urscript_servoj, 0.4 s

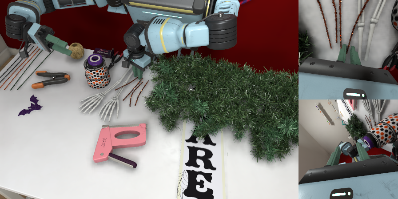R joints 96 75 -53 99 157 -66 39, 493 -283 205, 11 97 -20, -36 -15 -92, 50. L joints 139 3 -105 107 -76 72 74, 372 -53 12, -1 0 -100, -43 -90 0, 14. Torso joints 341. Camera 1084 197 762, -61 -17 -77, -27 96 0
servoj([1.6707, 1.3154, -0.9297, 1.7365, 2.7390, -1.1504, 0.6804]) # right
rq_move(139) # right
servoj([2.4294, 0.0567, -1.8252, 1.8731, -1.3227, 1.2635, 1.2911]) # left
rq_move(223) # left
set_torso([0.341])

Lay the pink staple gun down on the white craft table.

servoj([2.4284, 0.0562, -1.8273, 1.8734, -1.3252, 1.2613, 1.2920]) # left
rq_move(252) # left
